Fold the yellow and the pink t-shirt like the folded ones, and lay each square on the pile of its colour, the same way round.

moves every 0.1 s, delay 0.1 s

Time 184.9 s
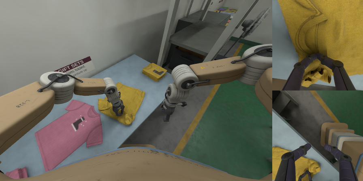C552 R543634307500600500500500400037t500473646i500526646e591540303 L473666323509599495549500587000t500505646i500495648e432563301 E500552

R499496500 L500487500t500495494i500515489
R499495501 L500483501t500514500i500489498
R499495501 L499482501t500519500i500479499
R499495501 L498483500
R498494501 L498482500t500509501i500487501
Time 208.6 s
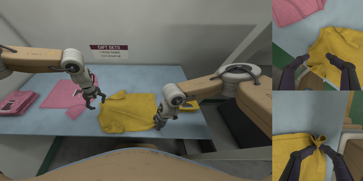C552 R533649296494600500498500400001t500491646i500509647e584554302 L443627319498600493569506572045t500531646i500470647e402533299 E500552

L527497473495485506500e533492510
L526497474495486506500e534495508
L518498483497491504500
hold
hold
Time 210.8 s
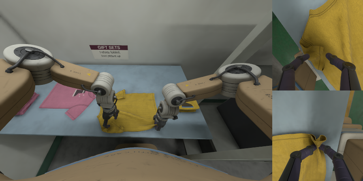C552 R533649296494600500498500400001t500491646i500509647e584554303 L464643299492599488551515585045t500531646i500470647e426543305 E500552

L500511499
L499509499
L499507499
L500503499
hold
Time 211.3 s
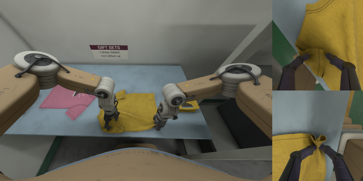C552 R533649296494600500498500400001t500491646i500509647e584554302 L464648299492599487551515585045t500531646i500470647e427547305 E500552

L500499499
hold
Lt500495500i500505500
L500499498
L499499498t500495500i500505500
L499499497t500495500i500505500
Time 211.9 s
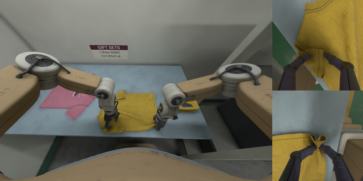C552 R533649296494600500498500400001t500491646i500509647e584554302 L464649298493599488551514585036t500527646i500473647e427547305 E500552

Lt500495500i500505500
L499500498t500495500i500505500
L499500498t500495500i500505500
L499499498t500495500i500505500
L499499498t500495500i500505500
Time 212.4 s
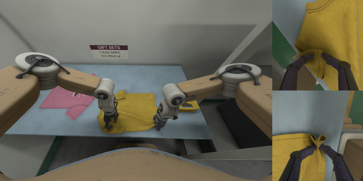C552 R533649296494600500498500400001t500491646i500509647e584554302 L464649298493599488551514585022t500519646i500481647e426547305 E500552

L499499498t500495500i500505500
Lt500495500i500505500
L500499498t500495500i500505500
L500499498t500495500i500505500
Lt500495500i500505500
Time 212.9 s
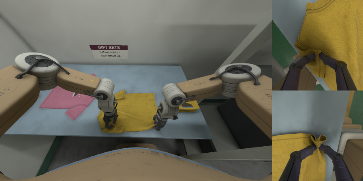C552 R533649296494600500498500400001t500491646i500509647e584554302 L464649297493599488551514585006t500510646i500488647e426548305 E500552

Lt500495500i500506500
Lt500495500i500506500
Lt500494499i500507499
Lt500493499i500508499
Lt500488495i500518492
Lt500479488i500532482
Lt500471481i500542471
hold
Lt500471482
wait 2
R501496498 L500491497502498499500
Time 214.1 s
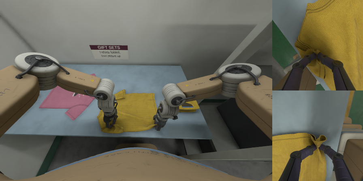C552 R533649296494600500498500400001t500491646i500509647e584554303 L464649297493599488551514585000t500506647i500490649e426548305 E500552

R501494496 L500483495504497498500
R501493496 L500479495505497498500
R501493497 L499480495504497498500
R501493498 L500481497504497498500
R501494499 L500482498503497498500
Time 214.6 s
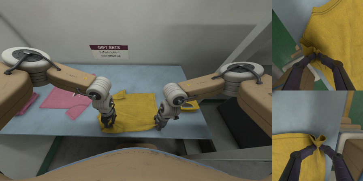C552 R533647295494600500498500400001t500491646i500509647e585553303 L464641296496600494548507588000t500506647i500490649e422543305 E500552

R501494500499500500500 L500482499503497498500e496484500
R501493500498500500500 L499483500e497485500
R501492501498500500500 L499482502501498500500
R501492503498500500500 L500482504501497500500
R501493504497500500500 L500484505501497500500
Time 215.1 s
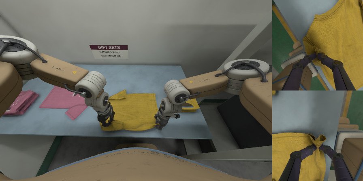C552 R534643296493600498498498400001t500491646i500509647e586550303 L463631297499600498543502590000t500506647i500490649e419534305 E500552

R501494504 L500485506501498499500
R500495504498500501500 L499489506501498499500
R500496505497500500500 L499492508500498500500
R500497506496500500500 L500496511499498500500
R500498506495500500500 L500498514498498501500
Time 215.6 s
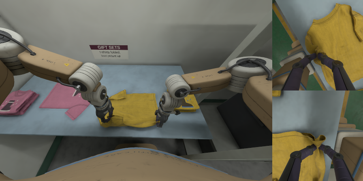C552 R534641298493600493498493400001t500492646i500509647e587549303 L463626300500600499539501592000t500506647i500490649e417531304 E500552

R500498507494500499500 L499500517498498501500
R500498508494500499500 L500500520498499501500
R500498508494500499500 L500500521497499501500
R500499508494500499500 L500501520497498501500
R501500507494500499500 L499503518498499501500
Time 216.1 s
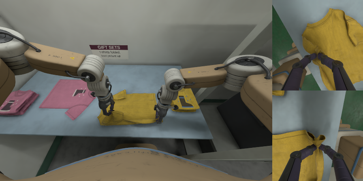C552 R534641302494598482498482402000t500492646i500509647e584548304 L463626310498600495537506593000t500506647i500490649e419531304 E500552

R500500507495500500500 L499506518498500501500
R500501507495500500500 L499510517498500501500
R500503507495500499500 L500513517498500501500
R500504506495500499500 L500514515498500501500
R500504505495500499500 L500514513498500501500
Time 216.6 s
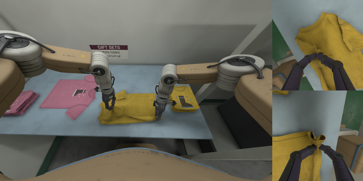C552 R534642306495596472498472404000t500492646i500509647e579548304 L463631320496599489536511593000t500506647i500490649e424534305 E500552

R500504504496499499500 L500514511498500501500
R499504504496499499500 L500514510499500501500
R500505504496499498500 L499513508500500501500
R500505503497500498500 L499513507499500501500
R500505502497500499500 L500515506
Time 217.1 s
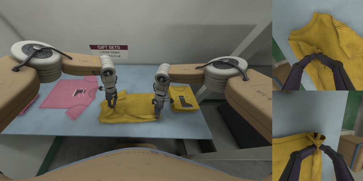C552 R534645309498593463498463407000t500492646i500509647e568551304 L462640327494599485536516592000t500506647i500490649e434542305 E500552

R500504502497499499500 L500514504
R499502501498499499500 L500508501500500500500
hold
hold
hold
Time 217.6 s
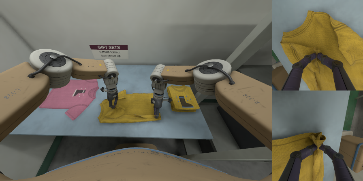C552 R534647311500591459499459409000t500492646i500509648e563552303 L463645329494599484536517592000t500506647i500490649e437545305 E500552

hold
hold
hold
L499498498
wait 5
L500499498
hold
hold
hold
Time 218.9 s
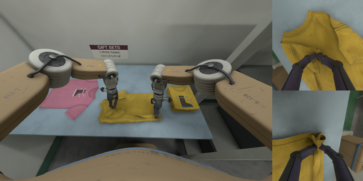C552 R534647311500591460498460409000t500492646i500509648e563552303 L463645329494599484536517592000t500506647i500490649e437545305 E500552

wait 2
R501499497503500500500 L499499498502500500500
R501499497507500500500t500507496i500487493 L499499498504500499500t500479487i500533479
R501498497510500500500t500495499i500502497 L500499498505499498500t500499495i500510492
R500497497510500500500t500484500i500514499 L500499498505500498500t500517499i500488498
R500497498510500500500t500482501i500518500 L499499499505500498500t500520500i500483499
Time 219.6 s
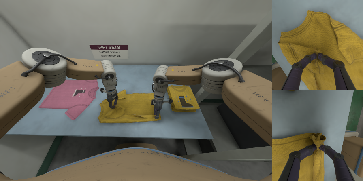C552 R534647310500595469498469405004t500489645i500510646e569551304 L463645329496599490535511593001t500508645i500491647e433545305 E500552

R500498498509500500500 L500499499505500498500t500519501i500481501
R500498498509500500500t500495500i500507500 L500499499505500498500t500507500i500490500
R500498497509500500500i500502500 L500500498505500498500i500497500
R501498498510500500500 L500500498506500498500t500499500
R500498498510500500500 L499499498505500498500
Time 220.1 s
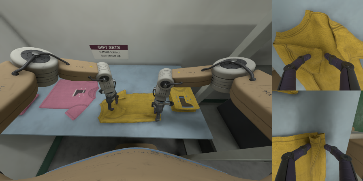C552 R534647310500599486498486401036t500473646i500526646e577550304 L463646329499600499536501593037t500527646i500474646e427544305 E500552

R500498498510500500500 L500499499505500498500
R500498498509500500500 L500499499505500498500
R500499498505500500500 L500499498503500498500
hold
hold
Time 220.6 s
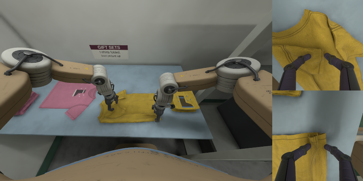C552 R534647310500600500498500400036t500473646i500526646e580550304 L463646329503600506536493593036t500527646i500474646e422544305 E500552

hold
hold
R501499498505500500500 L500493499
R501499498510500500500 L500487500
R501499499512500500500 L501484500
R501499500511500500500 L501484500
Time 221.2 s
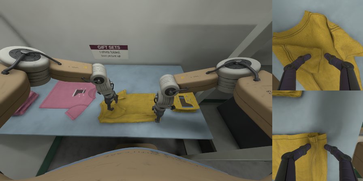C552 R534647310500600507498507400036t500473646i500526646e580550304 L463644329503600506536493593036t500527646i500474646e421542305 E500552

R501499502507500500500 L500486500
R501500504 L501487500
R501500507 L501488500
R501499510 L501490500
R500498511 L501492500500499500500
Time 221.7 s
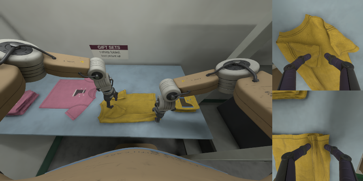C552 R535647313500599517498517401036t500473646i500526646e580551304 L463637330503600506536493593036t500527646i500474646e420538305 E500552

R500498513 L501492500499498499500
R500499514 L501492499498497498500
R500499514 L501493500498497498500
R500498514 L502493500499498498500
R500498515501500500500 L502493500499498498500
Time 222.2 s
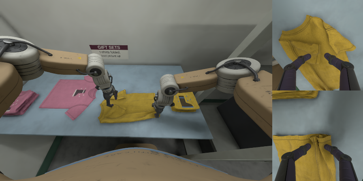C552 R535647320500599517498517401036t500473646i500526646e580550304 L464634330505600504532494595036t500527646i500474646e420536305 E500552

R500499514 L502494499498497499500e504495501
R501499513 L502494499498497499500
R501499511 L503494500499498498500
R500498510500500500500 L503494500499498498500
R500496509499500500500 L503494500498497498500
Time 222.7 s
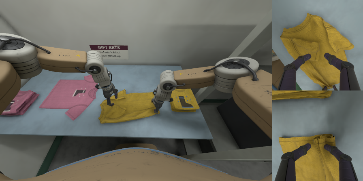C552 R535648328500599517498517402036t500473646i500526646e579550304 L465631331508600502528496596036t500527646i500474646e419535305 E500552

R500493508498500500500 L503495499498497498500
R501488506497500500500 L503496499498498498500
R501484506496500500500 L503496499499498499500
R501481506496500500500 L504496500499497499500
R501479505497500500500 L505497500498497498500
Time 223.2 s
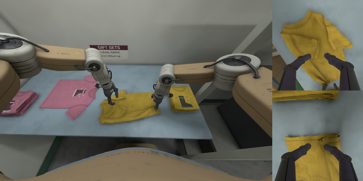C552 R535644333500599513499513401036t500473646i500526646e577547305 L467629331511599499523498597036t500527646i500474646e419534304 E500552

R501478504497500500500 L504498499498498498500
R501478503497501500500 L503498499499498498500
R501485502 L502498499
R500494500499500500500
hold
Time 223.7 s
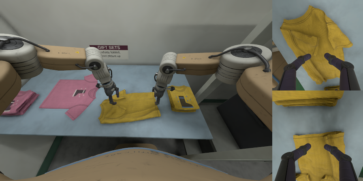C552 R535634335500600508498508400036t500473646i500526646e577541305 L469629332514599497519500598036t500527646i500474646e419535305 E500552

hold
hold
B506499499
B515499498
B523499498
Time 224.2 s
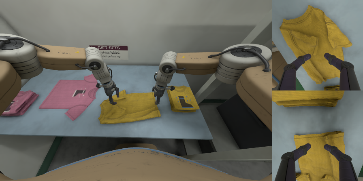C552 R535634336500600507498507400036t500473646i500526646e576541306 L469629332514599498519500598036t500527646i500474646e419535305 E500552

R501500501 L501500501 B528498497
B529498497
B526498497
B519498498
hold
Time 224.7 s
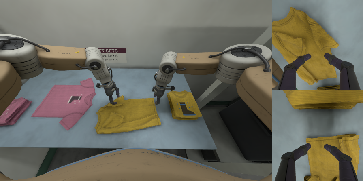C552 R535634335500600507498507400036t500473646i500526646e576541303 L469629331514599497519500598036t500527646i500474646e419535303 E500552

hold
hold
hold
hold
hold
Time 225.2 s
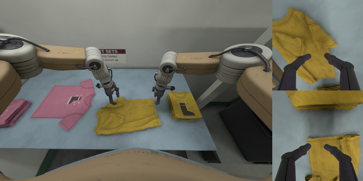C552 R535634335500600507498507400036t500473646i500526646e577541305 L469629332514599497519500598036t500527646i500474646e420535305 E500552

hold
hold
hold
hold
R494506506499498502500t500505500i500496500 L504508501503498499500
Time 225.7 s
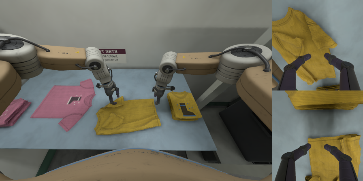C552 R535634335500600507498507400036t500473646i500526646e577541305 L469629332514599497519500598036t500527646i500474646e420535305 E500552

R488513513497497503500 L508517502505497498500
R487516515497496504500t500505500i500496500 L508520502506497498500
R489515513497496504500t500503499i500497499 L507519502506496497500
R492514509498496504500t500508498i500488497 L506517500506496497500
R495513505498497504500t500502499i500497499 L504515499506497498500
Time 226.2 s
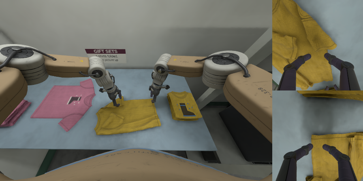C552 R530641342494600501504501400025t500480645i500521646e568546305 L472638333517598506513491599036t500527646i500474646e420541304 E500552

R499512502499498502500t500506499i500492498 L502514499504498499500
R500511500t500496501i500504502 L501513499
R501511498 L500512499
R500510498i500505502 L500510499
R501509498 L500509498
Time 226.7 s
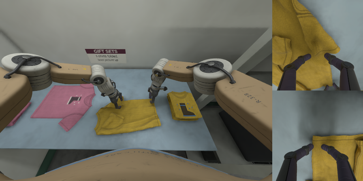C552 R529648343492600499507500400022t500480645i500518646e562552303 L473646334518598511511487598036t500527646i500474646e419547304 E500552

R501508497 L500507499
R501504498 L500504499
R501501498i500501500
hold
hold
hold
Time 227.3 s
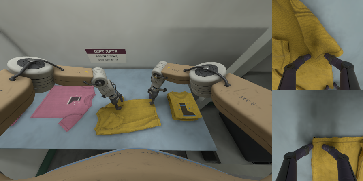C552 R529651343491600499506500400023t500479646i500519646e560554303 L473649334519598511511486598036t500527646i500474646e420550304 E500552

Ri500502501
Rt500502500i500498500
Rt500505498i500493498 L501498500
Ri500492498
Rt500503499i500495499
Rt500500501i500499501
Ri500502501
Ri500502501
Ri500502501
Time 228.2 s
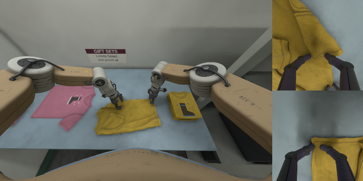C552 R529652343492600500506500400014t500483645i500513645e560554302 L473649334519598511511486598036t500527646i500474646e420550304 E500552

Ri500501501 Lt500496500i500503500
R501499496t500507498i500491497 L500499499t500495500i500505500
R501499494t500516493i500479490 L500499500t500495500
R501499493t500523489i500470483 L501500501t500495500i500505500
R501498493t500518491i500475486 L501499501t500495500i500505500
R501498494 L501499501t500495500i500505500
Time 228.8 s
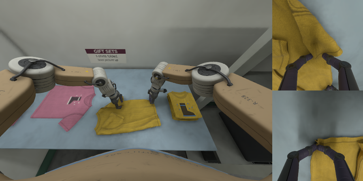C552 R529652342492600500506500400000t500492642i500505642e562554303 L473649334519598511511487598023t500520646i500480646e421550304 E500552

R501498495t500517491 Lt500495500i500505500
R501498495t500519491i500475485 L500499500t500495500i500505500
Rt500519490i500475484 L500499500t500495500i500505500
Rt500519490 Lt500495500i500505500
R501499498t500519489i500474483 L501499500t500495500i500505500
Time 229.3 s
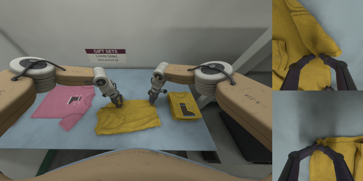C552 R529652340492600500507500400000t500492643i500504643e564554303 L473649335519598511511486598008t500512646i500487647e421550304 E500552

Lt500495500i500505500
Lt500495500i500505500
Lt500495500i500505500
Lt500494499i500506499
Lt500493499i500508499
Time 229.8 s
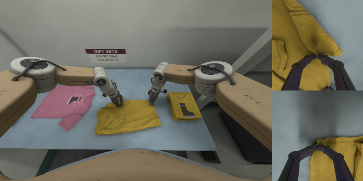C552 R529652340492600500506500400000t500492643i500504643e564554303 L474649336519598511511486598000t500507648i500490649e422550304 E500552

Lt500489495i500515493
Lt500479489i500529484
Lt500471481i500541472
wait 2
R500497497502500500500 L497492499500502500500
R500494497504500501500 L494486498500505500500
R500491497505500501500 L492481498500507500500
R500490497505500500500 L492480498500506500500
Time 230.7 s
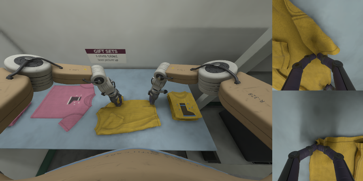C552 R529651340491600503506504400000t500492643i500504643e567553303 L472646335519598510516486598000t500506647i500490648e420548304 E500552

R501491497504500500500 L492481498500506500500
R500493497504500500500 L493484498500506500500
R500495498 L496490499500504500500
L499495499
hold
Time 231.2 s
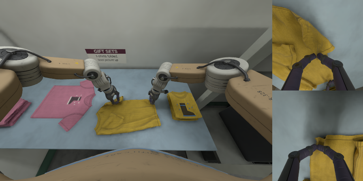C552 R529647340491599510506510401000t500492643i500504643e572551304 L469639335520598509524486596000t500506647i500490648e415542304 E500552

hold
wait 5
R498498499t500518490i500476485
R496497498499500500500t500507496i500489494
R495496498498500500500t500491501i500510502
R495496498497500500500t500483503i500520504
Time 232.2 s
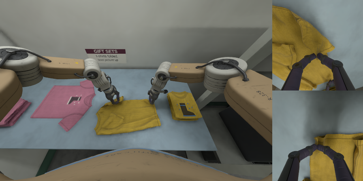C552 R527647340491599508506509401000t500491643i500504643e571551304 L469639335520598509524486596000t500506647i500490648e415542304 E500552

R496497498t500483503i500522504
R496497498498500500500t500490501i500514502
R497498498498500500500t500497500
R497498499497500500500
hold
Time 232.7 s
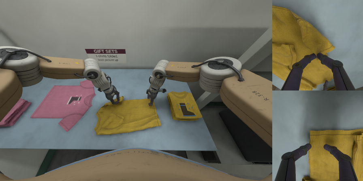C552 R525646339491600503506504400035t500474646i500525646e566550304 L469639335520598509524486596000t500506647i500490648e415542304 E500552

R498498499498500500500
R499498498498500500500
R499498498498500500500
R501500498
R501502498499500500500
